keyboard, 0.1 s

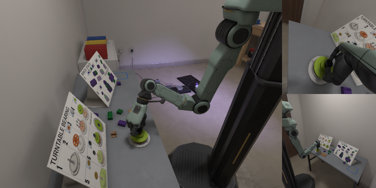R -13 663 607, 0 100 0, -55 0 -84, 14, tips 23 33 129, 24 78 130, 8 54 77, -13 51 69. Base. Camera 716, 0 56 83, 100 0 0

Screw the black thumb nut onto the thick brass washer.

> d1 w1 e8 x3
